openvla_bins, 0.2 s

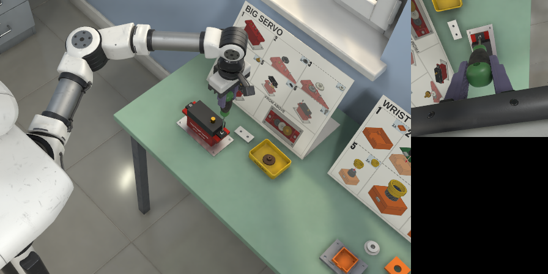R 59 -104 1554, -4 53 84, -71 58 -40, 31. Camera 1494, 5 -54 -84

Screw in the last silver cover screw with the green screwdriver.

128 129 128 128 130 132 50
